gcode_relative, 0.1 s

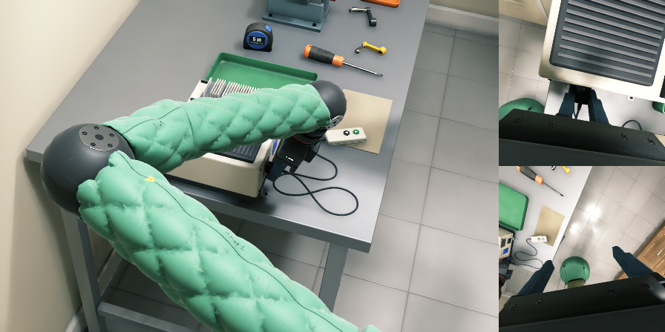R 832 -320 344, 0 0 -100, 0 -100 0, 110. L 758 130 56, 22 26 -94, 76 -64 0, 23. Camera -82 588 1063, 62 -30 -72, -38 -92 5

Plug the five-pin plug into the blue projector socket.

T1 G91 G1 X0.3 Y0.4 Z-0.1
T2 G91 G1 X-2.3 Y-2.8 Z-0.2 A0.0 B0.0 C0.0 S0.0
